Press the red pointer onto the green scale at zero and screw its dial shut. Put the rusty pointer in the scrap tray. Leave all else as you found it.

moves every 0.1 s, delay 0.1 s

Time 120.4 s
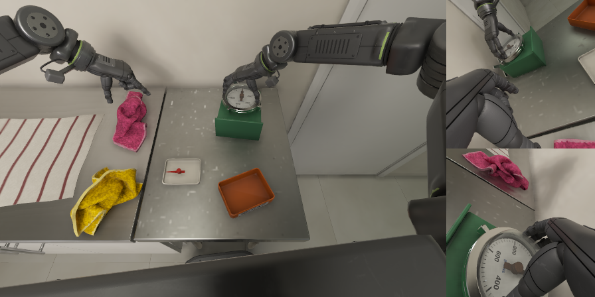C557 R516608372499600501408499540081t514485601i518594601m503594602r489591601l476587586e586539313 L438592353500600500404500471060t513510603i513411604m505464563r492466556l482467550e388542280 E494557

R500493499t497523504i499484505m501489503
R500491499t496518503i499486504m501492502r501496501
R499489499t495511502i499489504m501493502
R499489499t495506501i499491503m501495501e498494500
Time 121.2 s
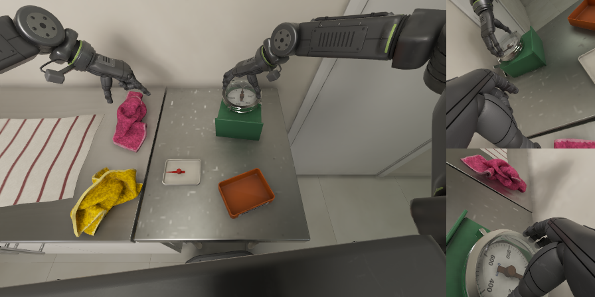C557 R516604372499600501408499540081t512483600i518594602m504595603r490592601l476587586e586536312 L438592353500600500404500471060t513510603i513411604m505464563r492466556l482467550e388542280 E494557

Rt500506502i499494502m500496501r500496501
Rt500512504i499490503m500495501
R500499498t500511503i499491503
Rt499509503i499492503
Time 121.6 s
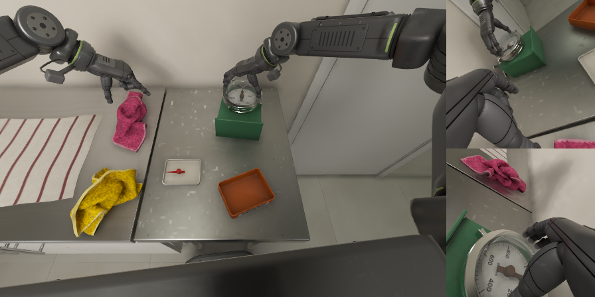C557 R516603372499600501408499540081t513483600i518593602m504594603r489591602l476587586e586536312 L438592353500600500404500471060t513510603i513411604m505464563r492466556l482467550e388542280 E494557

Rt499507502i499493503r501496501
Rt498505501i499493502m501497500r501497501
Rt498503500i499494502
Rt498502500i499495501m501498500r501498501
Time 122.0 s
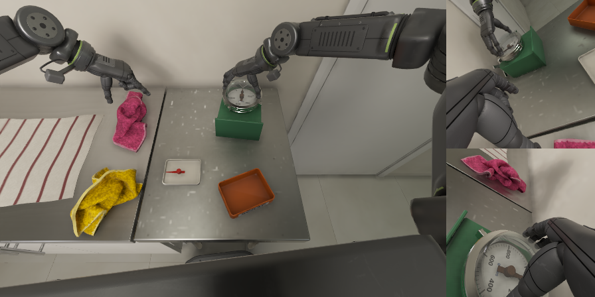C557 R516603372499600501408499540081t514484600i518594602m503594603r489592601l476587586e586536312 L438592353500600500404500471060t513510603i513411604m505464563r492466556l482467550e388542280 E494557

Rt498503501i499494502m500496501r501496501
Rt498510503i499491503m500495501r501495501
Rt498519505i499487504m500493502r501494502
Rt498522505i499485504m501492501
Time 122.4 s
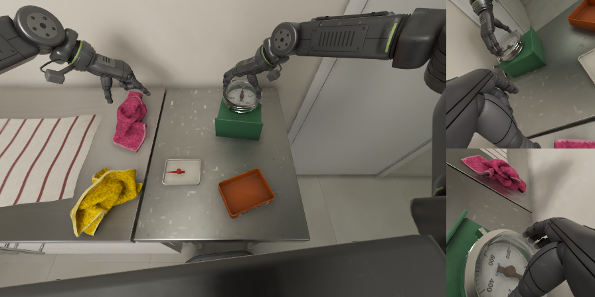C557 R516603372499600501408499540081t513483600i518593602m504594603r490591602l476587586e586536312 L438592353500600500404500471060t513510603i513411604m505464563r492466556l482467550e388542280 E494557

Rt498517504i499487504m501492501
R500492499t498513503i499489503m501493501r501493502
R499482499t498509502i499490503m500495501
R490478499500502500500t498507502i499492503m500496501r501494501
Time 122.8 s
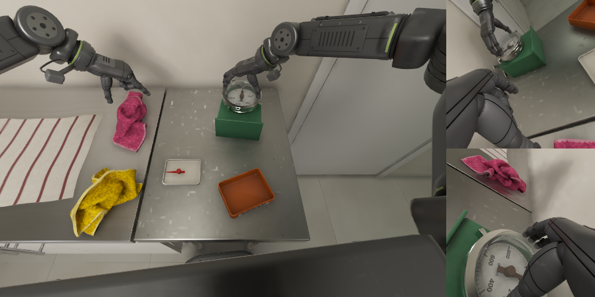C557 R516602372499600501408499540081t513484601i518593602m504594603r490591602l476587586e586535312 L438592353500600500404500471060t513510603i513411604m505464563r492466556l482467550e388542280 E494557

R477481500500504499500t497506501
R461488501500506499500t497505501e466486511
R449495503500507500500t498504501i499493502m501496501r501496501e455487513
R442498503500508500500t498504501e447489513
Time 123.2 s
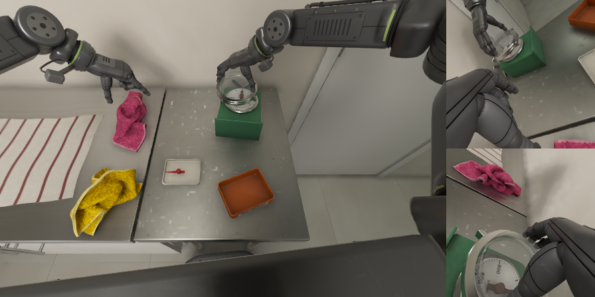C557 R509597372499600500410499543081t513483600i518594602m503594603r490591602l476587586e581531314 L438592353500600500404500471060t513510603i513411604m505464563r492466556l482467550e388542280 E494557

R440500503500508500500e443492511
R440501503501509500500t498506501
R441503503501509501500t498509503i499492503r501496501
R450516502501507501500m500496501e454521508
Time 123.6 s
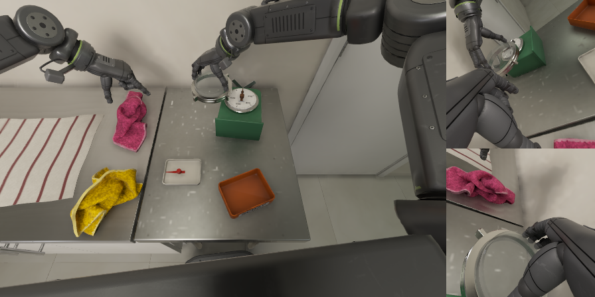C557 R489597374500600500415500552081t513483600i518593602m504594603r490591602l476587586e563527317 L438592353500600500404500471060t513510603i513411604m505464563r492466556l482467550e388542280 E494557

R462532501501505501500e468539509
R477547500t498508502e481552509
R489554500t498506501i499493502m501497500e488553506
R496551499t499503501i499494502m501498500r501497501e490544503
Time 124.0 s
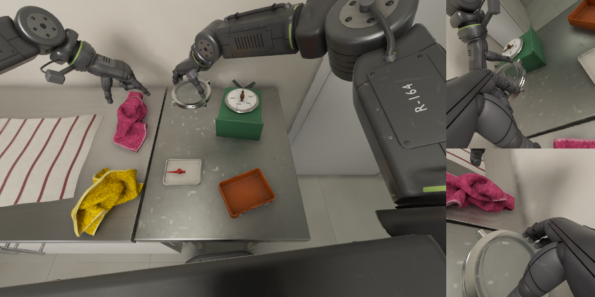C557 R474606375500600500418500558081t513483600i518593602m504594603r490591602l476587586e550537320 L438592353500600500404500471060t513510603i513411604m505464563r492466556l482467550e388542280 E494557

R498544499m501497500e489534500
R499534498t499506501i499493502r500496501
R500527498t499509502i499493502
R501521498m500497501
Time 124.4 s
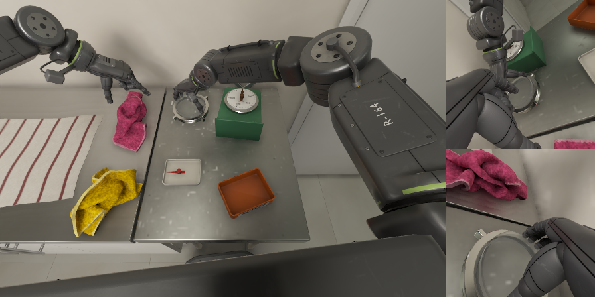C557 R472622375499600500419499558081t513482600i518593602m504594603r490591602l476587586e546549321 L438592353500600500404500471060t513510603i513411604m505464563r492466556l482467550e388542280 E494557

R502518499t499508503i499491503m500495501
R502513498r501495501
hold
R501502498m500496501r501496501
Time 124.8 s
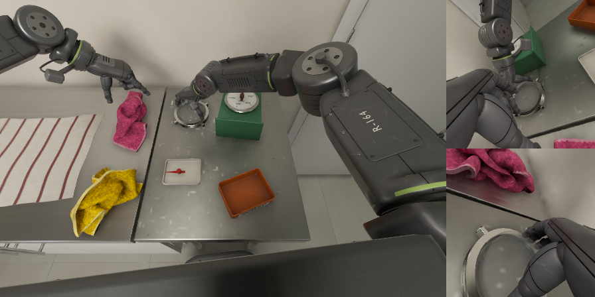C557 R472629375499600501419499558081t513483600i517593602m504594603r489591602l476587586e545554320 L438592353500600500404500471060t513510603i513411604m505464563r492466556l482467550e388542280 E494557

Rr501497501
Rt498507502i499492503m500497501
Rt498506501i499493502
Rt498505501
Rt498504501i499494502m501498501
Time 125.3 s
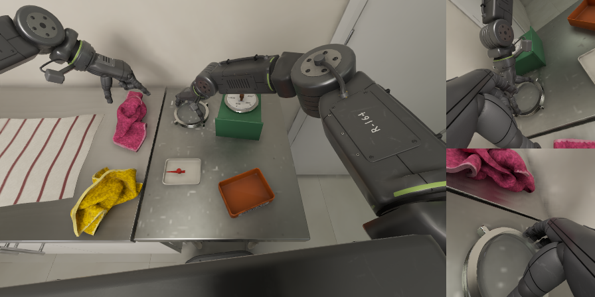C557 R472630376499600501419498558081t513483600i517593602m504594603r489591602l476587586e545555321 L438592353500600500404500471060t513510603i513411604m505464563r492466556l482467550e388542280 E494557

Rt498507502i499492503m501496501r501496501
Rt498508502
Rt498509502i499491503
Rm500496501r501495501
Ri499490503
Rt498507502m500495501
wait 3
Rt498506501i499493502m500496501r501497501
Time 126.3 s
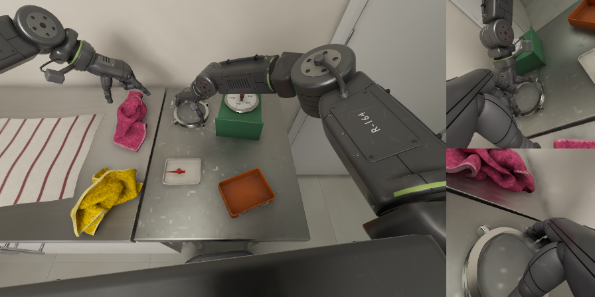C557 R472630376499600501419498558081t513483600i517593602m504594603r489591601l476587586e545555321 L438592353500600500404500471060t513510603i513411604m505464563r492466556l482467550e388542280 E494557

Rt499502501i500498501m500499501r500499500
Rt500499500i500501500m500501500r500501500
Rt500498499i500501499m500501499r500501499l500502499
Rt500498499i500501499m500502498r500502499l500503498
Rt497498498i500502498m500502498r500502498l500503498
Rt499498498m500503498r500502499l500502498
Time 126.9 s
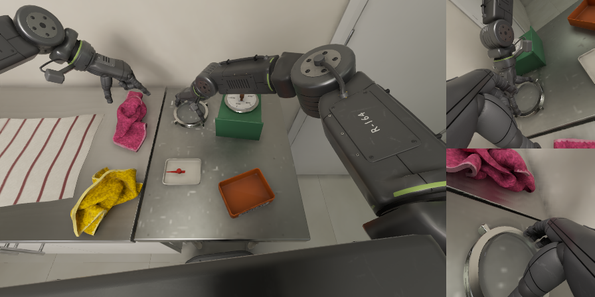C557 R472630376499600501419498558081t513481599i517595601m504596601r489593600l476589585e545555320 L438592353500600500404500471060t513510603i513411604m505464563r492466556l482467550e388542280 E494557

Rt501499499
R501497498t502500500i500501499r500502499
R501489498r500504498l499508494
R501479499m500500501
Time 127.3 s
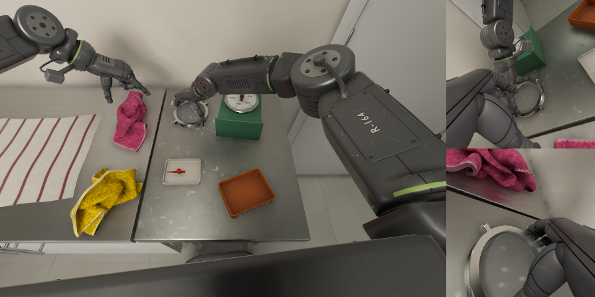C557 R472630375499600501419499558081t513479598i517597599m504599600r489595599l477588585e545555320 L438592353500600500404500471060t513510603i513411604m505464563r492466556l482467550e388542280 E494557

R501467499t500501500
R501460498e505475501 Le502501503
R502462498
R502470498l500501499
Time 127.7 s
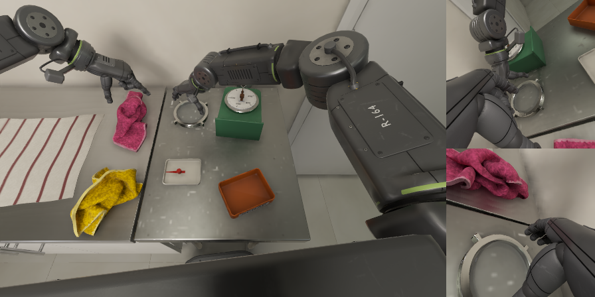C557 R472621375499600501419499558081t513480598i518598599m504599600r489599598l476595581e547549321 L438591353500600500404500471060t513510603i513411604m505464563r492466556l482467550e388542280 E494557

R501481498
hold
R501497499
hold
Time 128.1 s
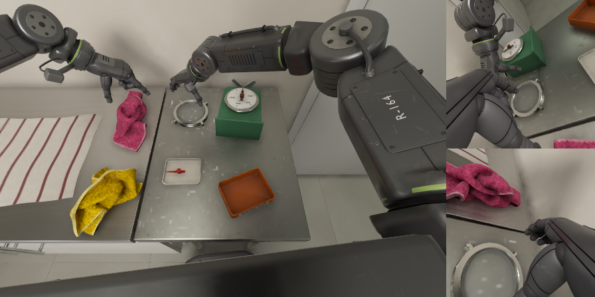C557 R472613375499600501419499558081t513481598i518598599m504599600r489599598l476595581e548543321 L438591353500600500404500471060t513510603i513411604m505464563r492466556l482467550e388541280 E494557

hold
hold
hold
R502499498
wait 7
Rt500501502i499498502m500490502r500496501
Rt501504503i497495503m500465497r500474503l501488507
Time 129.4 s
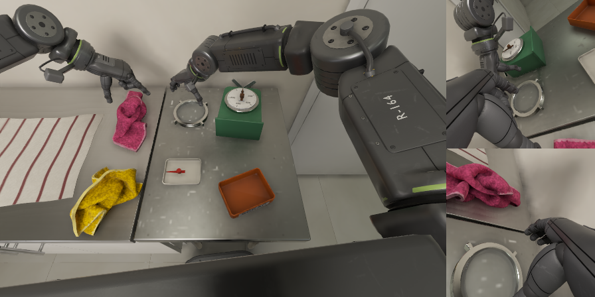C557 R472613375499600501419499558081t513481598i517598599m504599601r489599598l476595581e549543321 L438591353500600500404500471060t513510603i513411604m505464563r492466556l482467550e388541280 E494557

Rt501507504i496492504m501445478r501443485l503458506
Rt499508504i496493504m501452466r502443463l506441486
Rm502474469r503464460l505453463
Rt499503501l503480463
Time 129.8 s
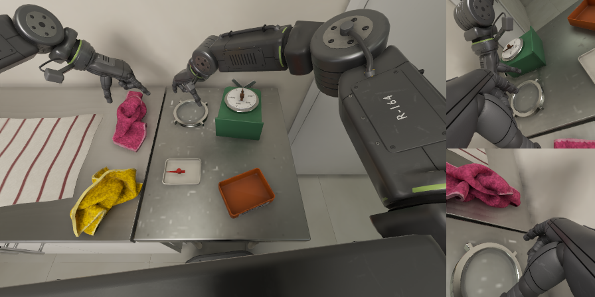C557 R472613375499600501419499558066t513488602i513591603m505541576r491538575l480542580e549543321 L438591353500600500404500471060t513510603i513411604m505464563r492466556l482467550e388541280 E494557

Rl501497483
Rm500499495
Rr500500498l501500498
Rl500501497
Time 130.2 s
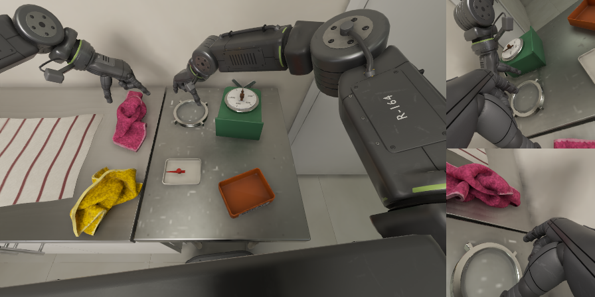C557 R472613375499600501419499558061t513489603i513589604m505537564r491533560l482532553e549543321 L438591353500600500404500471060t513510603i513411604m505464563r492466556l482467550e388541280 E494557

hold
Rr500500498l500500499
hold
hold
hold
Rr500501499
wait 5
Rt500508501i500492501 L512501499503501500500
R501497498t500511498i500486495 L524504500507503501500e504499505
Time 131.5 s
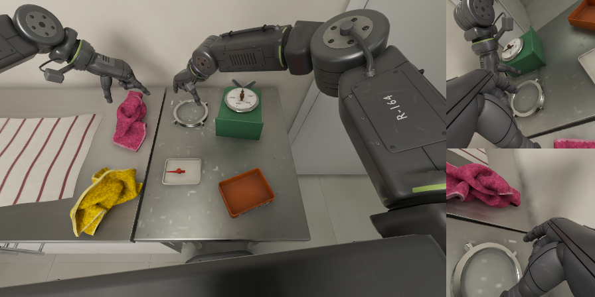C557 R472613375499600501419499558061t513490603i512589604m505537562r491534556l482533550e549543321 L438591353500600501404500471060t513510603i513411604m505464563r492466556l482467550e388542280 E494557

R502487498t500514492i500485489 L540507500512506501500e506498507
R504475498t500513487i500488487 L551509500516508502500
R512465498500499500500t500511489i501490492 L557510500519508502500
R522461498500497500500t500511494i501490497 L559510500519509501500
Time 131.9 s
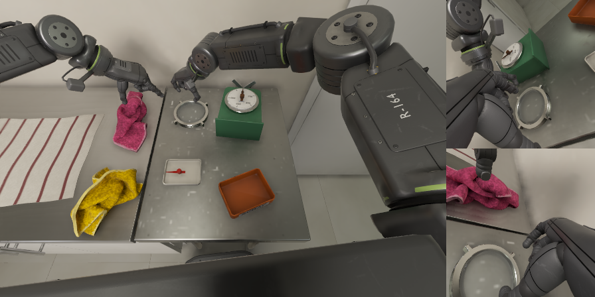C557 R472609375499600501419499558036t513505597i513571595m505537562r491534556l482533550e550541321 L449594354499599512403502476060t513510603i513411604m505464563r492466556l482467550e390541282 E494557

R536471497500495500500t501511497i501490499 L559510500519509501500e518499519
R549484497500493500500t502511499i501495500 L560511501519509501500e522498522
R557495497499492500500t501502500i501495500 L560511501520509501500e527494524
R560498497499491499500t500499500 L560512501520509501500e530496525
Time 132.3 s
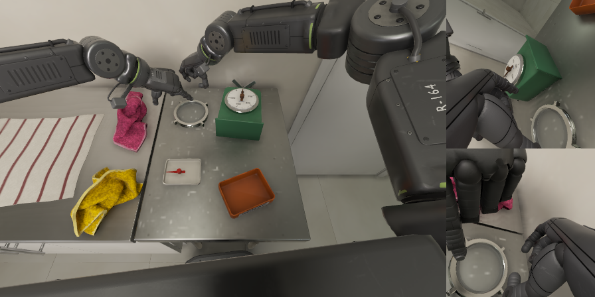C557 R482599375499600501416499554017t514518590i514560591m505537562r491534556l482533550e561536320 L469598356499594534401504487060t513510603i513411604m505464563r492466556l482467550e396541288 E494557

R560500496499491499500t499498500 L559512500520509501500
R558500496500491499500t500502500e544510488 L559511500520509501500
R555500496500492500500t500503500e540511487 L559512500519509501500
R550501497500493500500t500505499i500495498r500500499l500500499e534510487 L557511501519509501500
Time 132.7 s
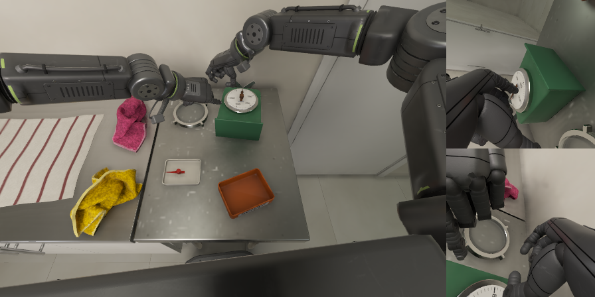C557 R502599374500600501411499545016t514518591i515557592m505537562r491534556l482533550e578539316 L489602357503583555400504499060t513510603i513411604m505464563r492466556l482467550e406541296 E494557

R535506497499495500500t500502500i499500500r501500500l500500499 L553511501518508501500
R520511498t500504499i500496499r500500499 L546509501517507501500
R507510498t501500501i500502501r500500501l500500501 L535507501513505500500
Rr499500500l500500501 L523505501509503500500
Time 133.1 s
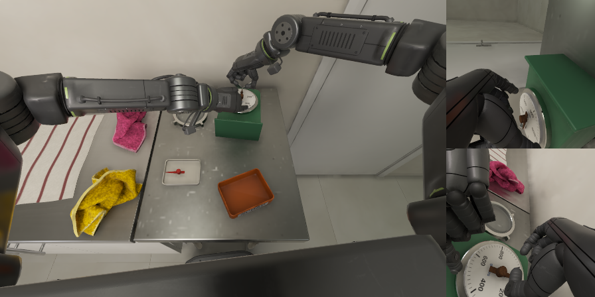C557 R516601373499600500408499539011t514523590i514555591m505537562r492534555l482533550e587542312 L508606358508570571400501510060t513510603i513411604m505464563r492466556l482467550e416553303 E494557

R500501499500500499500t500499500 L512502500505502500500
Rt500499500 L505501499503501500500
hold
R499499498r501500500
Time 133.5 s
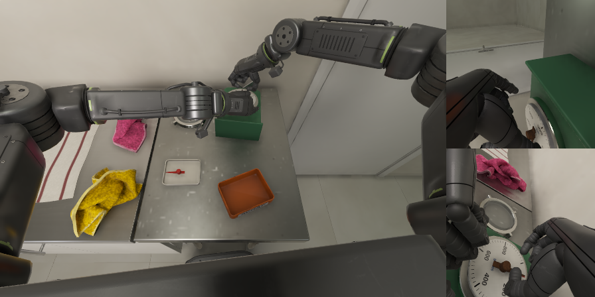C557 R517603373500600500408500539012t514522591i515557592m505537562r491534556l482533550e588543312 L515607358510565576401500513060t513510603i513411604m505464563r492466556l482467550e420559304 E494557

hold
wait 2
R498499499 L499499499
L498499499
hold
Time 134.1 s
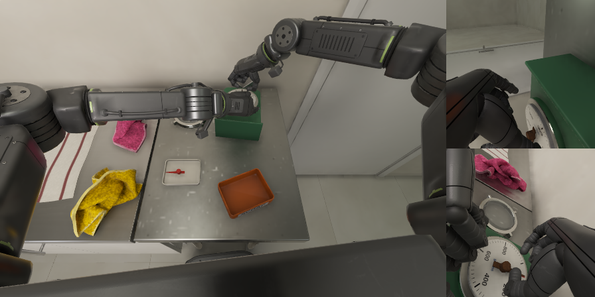C557 R517603373500600500408500539012t514522591i515557592m505537562r492534556l482533550e588543312 L515607359510564576401500513060t513510603i513411604m505464563r492466556l482467550e420559304 E494557

hold
hold
R499499498
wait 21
R499504499 L500506502
